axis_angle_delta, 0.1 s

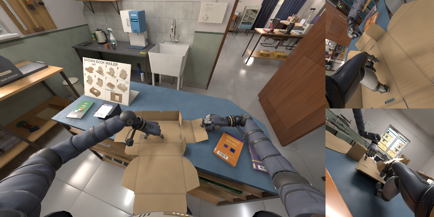R 502 -245 33, 6 64 -76, 6 76 65, 10, tips 18 29 106, 17 65 108, 6 43 74, -10 40 66, -21 39 59. L 450 50 16, 15 0 -99, 0 100 0, 58, tips 15 3 124, 15 -96 126, 6 -44 74, -9 -41 66, -21 -39 59. Base. Head 0 46. Camera 128 0 589, 70 0 -72, 0 -100 0

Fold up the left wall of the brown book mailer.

right position: 0.2 1.6 -0.5; rotation: -0.70 0.71 -0.03 0.5; gripper: 1.0; thumb: 0.0 0.0 0.0; index: 0.0 0.0 0.0; middle: -0.1 0.0 0.0; ring: 0.0 0.0 0.0; little: 0.1 0.0 0.0
left position: -0.1 0.1 -1.4; rotation: -0.09 0.95 -0.29 0.7; gripper: 4.3; thumb: 0.2 -1.5 0.1; index: 0.2 0.8 0.2; middle: 0.0 0.0 0.0; ring: 0.0 0.0 0.0; little: 0.0 0.0 0.0
base: 0.0 0.0 0.0
